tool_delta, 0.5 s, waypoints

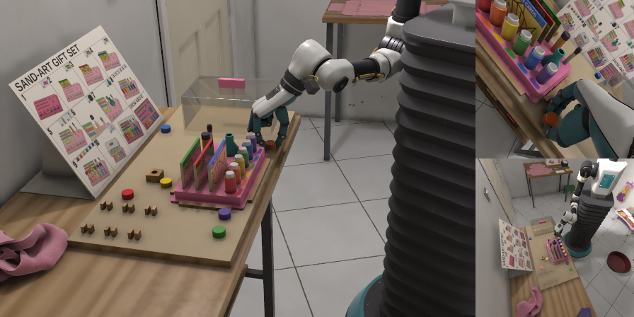R 44 666 1292, 0 100 1, -100 0 -8, 21, tips 15 26 124, 24 61 126, 6 63 125, -10 40 66, -21 39 60. Base. Camera 1541, -2 48 88, 100 5 0

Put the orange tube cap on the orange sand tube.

R503501474500500506483t501510497i499497498m500495498r500500495l501501495
